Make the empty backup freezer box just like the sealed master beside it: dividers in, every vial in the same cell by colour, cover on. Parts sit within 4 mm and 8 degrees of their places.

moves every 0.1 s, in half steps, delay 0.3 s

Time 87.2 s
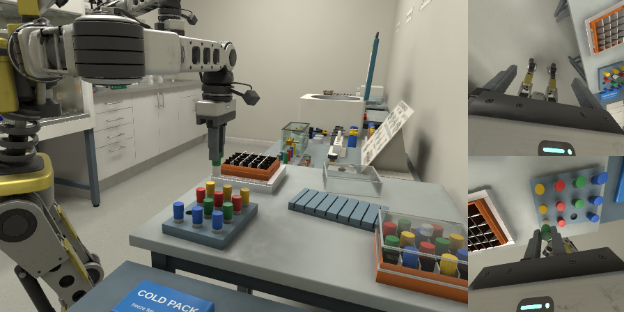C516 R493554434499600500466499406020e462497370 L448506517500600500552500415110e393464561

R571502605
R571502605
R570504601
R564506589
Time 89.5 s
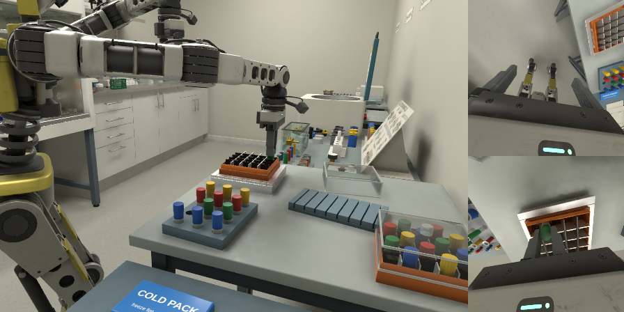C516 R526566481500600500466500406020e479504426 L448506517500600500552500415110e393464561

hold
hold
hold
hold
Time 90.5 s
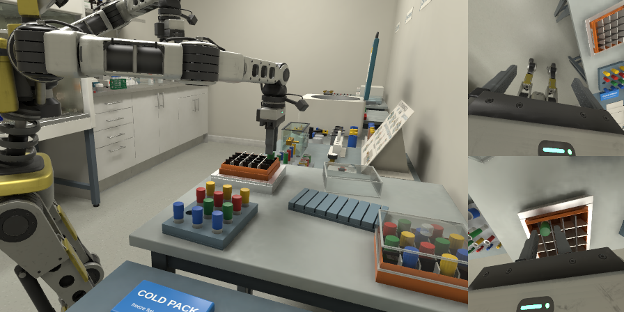C516 R523560477500600500466500406032e480500420 L448506517500600500552500415110e393465561

R427502402
R426500401
R426500401
R429502401
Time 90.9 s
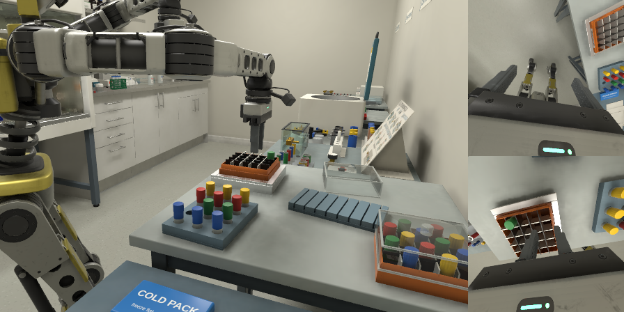C516 R510559459500600500466500406032e475499392 L448506517500600500552500415110e393465561

R430508402
R430514405
R439522419
R452530437
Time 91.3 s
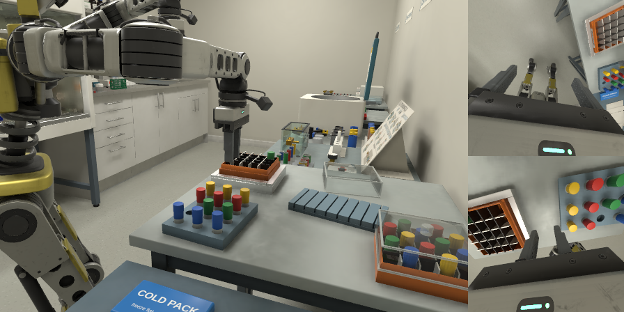C516 R492559435500600500466501406032e462499370 L448506517500600500552500415110e393465561

R472530462
R488524483500500500500
R496516493
hold
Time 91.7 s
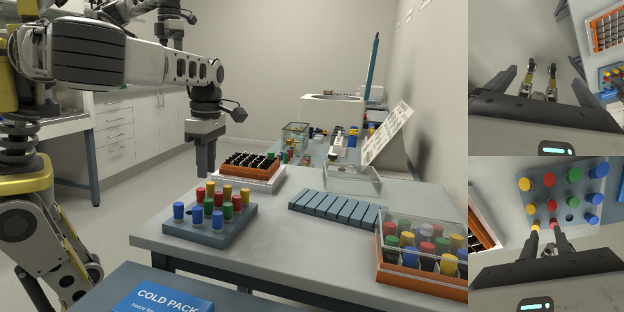C516 R482564422500600500466500406032e449500358 L448506517500600500552500415110e393465561

hold
hold
hold
hold
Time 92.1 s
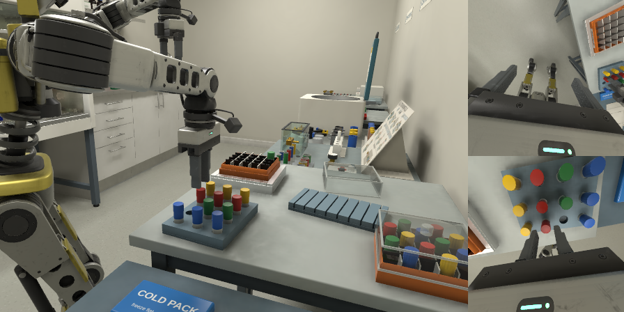C516 R481567421500600500466500406032e449500357 L448506517500600500552500415110e393465561

R501514501
R501526501
R500528500
R500524500
R500516500
R500506500
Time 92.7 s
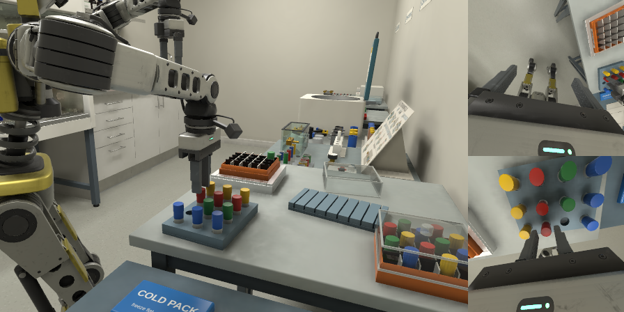C516 R481571421500600500466500406032e450501358 L448506517500600500552500415110e393465561

hold
R500500500500500500484
hold
hold
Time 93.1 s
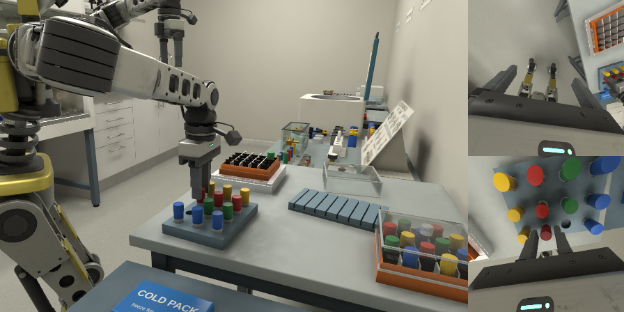C516 R481573421500600500466500406032e450501358 L448506517500600500552500415110e393465561

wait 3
R500476500
R500448500
R501420501
R506406508
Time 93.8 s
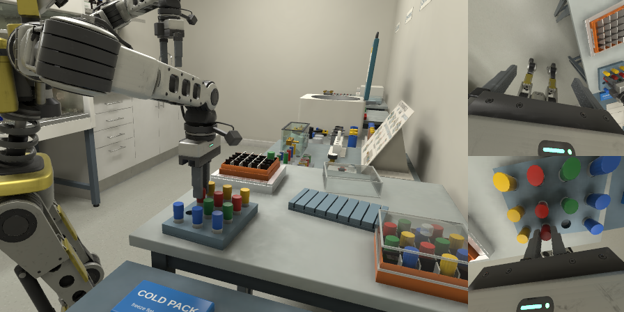C516 R481573421500600500466500406020e450501358 L448506517500600500552500415110e393465561

R529424536
R554452565e569486561 Le499500501
R569478584
R575492589
